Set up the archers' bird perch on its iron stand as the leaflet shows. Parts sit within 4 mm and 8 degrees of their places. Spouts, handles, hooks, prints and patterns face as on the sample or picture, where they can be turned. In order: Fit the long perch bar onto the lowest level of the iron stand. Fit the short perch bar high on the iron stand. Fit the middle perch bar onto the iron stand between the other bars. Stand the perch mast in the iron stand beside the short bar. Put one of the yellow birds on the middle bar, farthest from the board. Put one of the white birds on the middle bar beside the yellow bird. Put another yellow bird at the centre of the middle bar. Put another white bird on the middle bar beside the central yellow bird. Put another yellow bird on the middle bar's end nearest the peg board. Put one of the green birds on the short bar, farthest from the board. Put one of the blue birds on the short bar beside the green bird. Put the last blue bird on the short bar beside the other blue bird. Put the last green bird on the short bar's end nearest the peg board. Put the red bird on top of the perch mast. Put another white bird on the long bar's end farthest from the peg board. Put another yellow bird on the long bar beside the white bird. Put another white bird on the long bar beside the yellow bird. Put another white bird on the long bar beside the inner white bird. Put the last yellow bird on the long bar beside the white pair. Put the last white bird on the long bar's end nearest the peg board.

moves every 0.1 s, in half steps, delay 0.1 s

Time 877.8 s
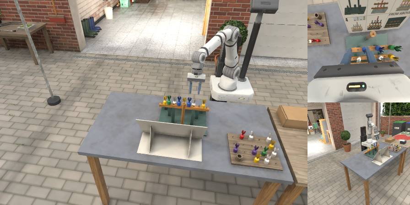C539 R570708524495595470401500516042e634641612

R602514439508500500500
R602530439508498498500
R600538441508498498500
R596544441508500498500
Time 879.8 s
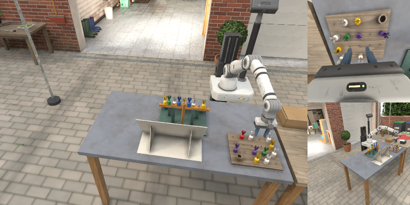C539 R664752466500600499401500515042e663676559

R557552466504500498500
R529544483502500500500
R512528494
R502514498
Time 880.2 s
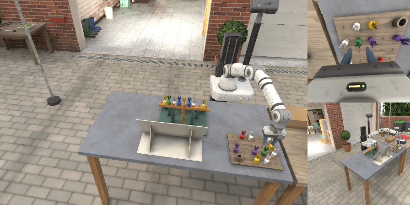C539 R672761462500600501401500515042e667686553

hold
hold
hold
R500526500
R500558500
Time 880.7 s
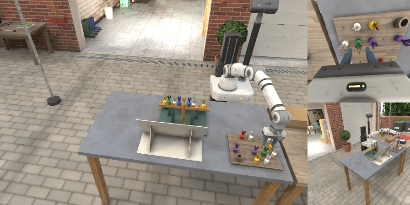C539 R672762462500600501401500515042e667686553

R500584500
R500586500
R500572502
R500552500
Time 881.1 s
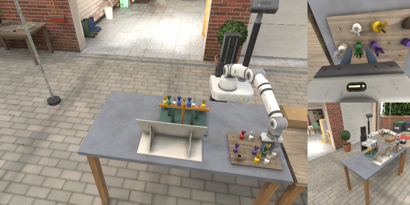C539 R672779462500600501401500515042e667692550

R500524500
R500508500
hold
hold
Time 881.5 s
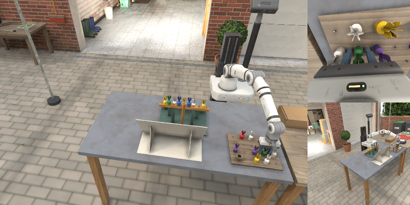C539 R672782462500600501401500515042e667693550

R500498500500500498478
hold
R500498500500500500500
R500500502
hold
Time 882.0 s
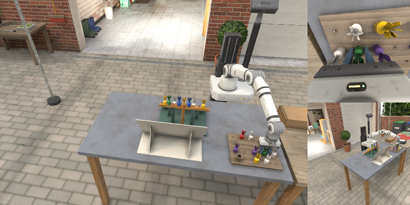C539 R672782462500600501401500515026e667693550

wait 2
R500500500500500500492
R500498500
R500494500
R500478500
R500454500
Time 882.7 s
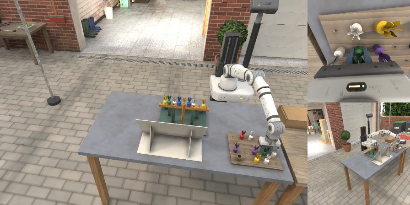C539 R672781462500600501401500515025e667692550

R496426502
R488402508
R471394521
R449400536
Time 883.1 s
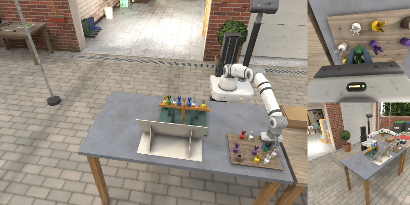C539 R670763463500600500401500515025e666684554

R430416548
R420430557
R412444563
R408454565
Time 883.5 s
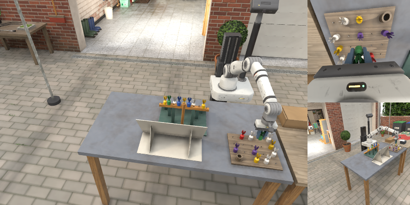C539 R657750472501600500401500515025e658668565

R406462565
R406464565
R406466567
R404468567
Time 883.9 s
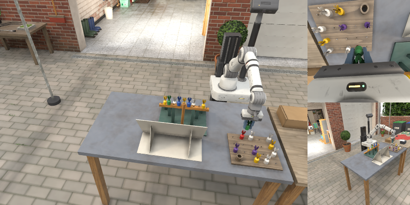C539 R638742486501600500401501515025e651657576

R404470567
R404468567502502502500
R404468567
R404468567
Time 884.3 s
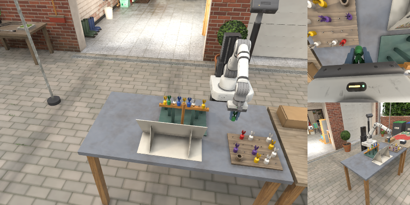C539 R619736499500600501401500516025e644651586

R404468567
R404468567
R404468567500500500500
R404468567
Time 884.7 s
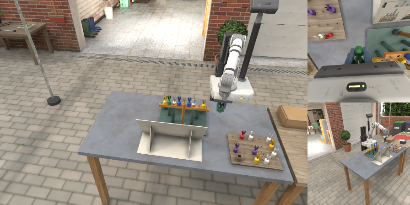C539 R600729513500600501401500516025e638647595

R404472567
R404476567
R418496557
R441520540
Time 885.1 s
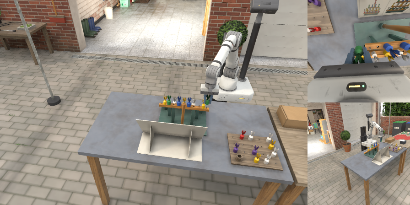C539 R579724528501600500401501516025e632645601

R469534521
R488528508
R498516502
hold
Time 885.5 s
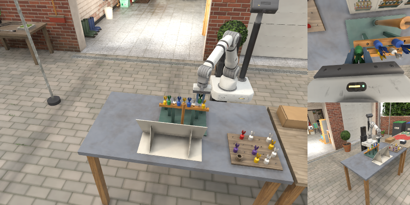C539 R575730531501600501401500516025e630646601

hold
hold
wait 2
R500514498500502500500
R500528498
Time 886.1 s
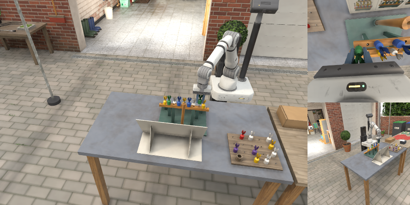C539 R575732530500600501401500517025e630646601

R500536498
R500532500
R500528500
R500522500
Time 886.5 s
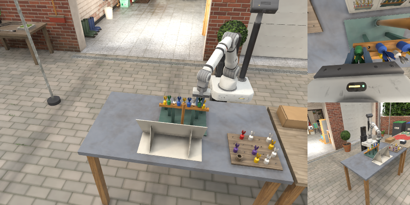C539 R575737530500600501401500517025e629647599

R500512500
hold
hold
hold
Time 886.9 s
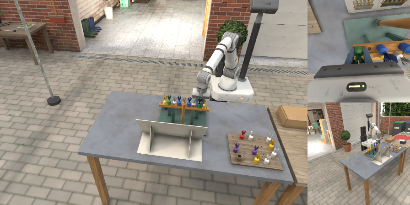C539 R575738530500600501401500517025e629647599

hold
hold
hold
hold
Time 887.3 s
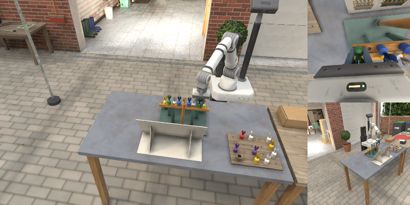C539 R575738530500600501401500517025e629647599

hold
hold
R500500500
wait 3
R500500500500500500517
hold
hold
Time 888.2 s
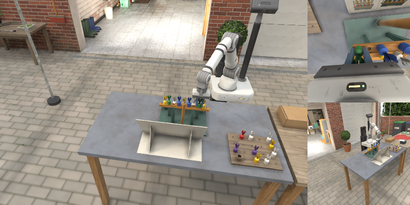C539 R575738530500600501401500517025e629648599

hold
hold
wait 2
R500498500
R500494500
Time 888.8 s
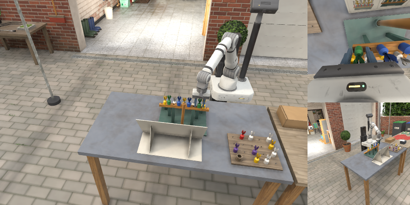C539 R575738530500600501401500517042e629648599

R500476500
R500452500
R500420500
R502398500
